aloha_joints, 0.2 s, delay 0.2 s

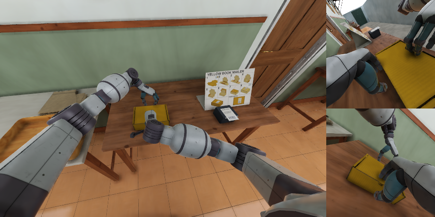R joints 53 29 -64 123 -7 -90 68, 611 5 865, 27 -1 -96, 96 -4 28, 52, tips 22 23 153, 30 94 154, 6 97 154. L joints 86 14 -64 47 99 -83 -72, 807 -2 857, -17 0 -99, 17 99 -3, 50, tips 21 -22 153, 30 -93 155, 6 -93 154. Torso joints 494. Base. Head -9 47. Camera 183 -12 1461, 67 -10 -73, -15 -99 0
[1.496, 0.241, -1.125, 0.827, 1.732, -1.445, -1.251, 0.42, 0.021, -0.022, 0.153, 0.030, -0.093, 0.155, 0.006, -0.093, 0.154, 0.928, 0.505, -1.108, 2.141, -0.129, -1.570, 1.192, 0.43, 0.022, 0.023, 0.153, 0.030, 0.094, 0.154, 0.006, 0.097, 0.154, 0.494, 0.000, 0.000, 0.000, -0.150, 0.822]

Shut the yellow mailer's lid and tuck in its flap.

[1.539, 0.261, -1.109, 0.886, 1.740, -1.484, -1.186, 0.32, 0.021, -0.030, 0.153, 0.030, -0.086, 0.155, 0.006, -0.086, 0.154, 0.959, 0.553, -1.057, 2.237, -0.031, -1.636, 1.153, 0.27, 0.022, 0.034, 0.153, 0.030, 0.083, 0.154, 0.006, 0.085, 0.154, 0.494, 0.000, 0.000, 0.000, -0.151, 0.822]
